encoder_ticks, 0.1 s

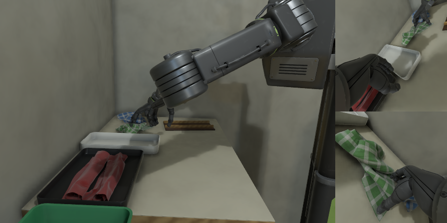R joints 68 15 -104 36 88 -22 5, 692 -146 12, 5 -2 -100, 93 37 3, 77, tips 12 -8 104, 18 81 106, 3 82 105, -11 81 102, -23 83 89. L joints 55 50 -82 129 25 -81 83, 438 130 128, 0 -4 -100, -100 -2 0, 37, tips 12 -15 104, 17 -64 105, 3 -64 105, -11 -65 102, -23 -66 92. Torso joints 834. Base. Camera 66 878 373, 41 -88 -24, -90 -43 2
2826,2220,860,2459,3044,1793,2103,77,12,-8,104,18,81,106,3,82,105,-11,81,102,-23,83,89,2676,2616,1118,3520,2331,1127,2990,37,12,-15,104,17,-64,105,3,-64,105,-11,-65,102,-23,-66,92,834,0,0,2048

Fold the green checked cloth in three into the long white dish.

2820,2216,866,2447,3052,1796,2087,47,13,15,108,17,70,107,3,76,105,-11,77,102,-23,78,91,2677,2615,1118,3516,2333,1128,2989,37,13,-15,104,17,-64,105,4,-64,105,-11,-65,102,-23,-67,92,834,0,0,2048
